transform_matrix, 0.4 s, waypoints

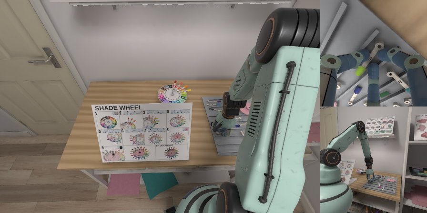R 311 -262 26, -5 -10 -99, 99 -14 -4, 15, tips 0 -15 146, 14 8 146, -13 8 146. Base. Camera 41 185 741, 59 -20 -78, -33 -95 0
matrix: 0.137 0.989 -0.055 0.311 0.985 -0.142 -0.100 -0.262 -0.107 -0.040 -0.993 0.026; gripper: 0.015; thumb: 0.000 -0.015 0.146; index: 0.014 0.008 0.146; middle: -0.013 0.008 0.146
base: 0.000 0.000 0.000

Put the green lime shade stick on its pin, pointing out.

matrix: 0.137 0.989 -0.054 0.311 0.985 -0.142 -0.101 -0.262 -0.107 -0.039 -0.993 0.023; gripper: 0.011; thumb: 0.000 -0.011 0.147; index: 0.010 0.006 0.146; middle: -0.010 0.006 0.147
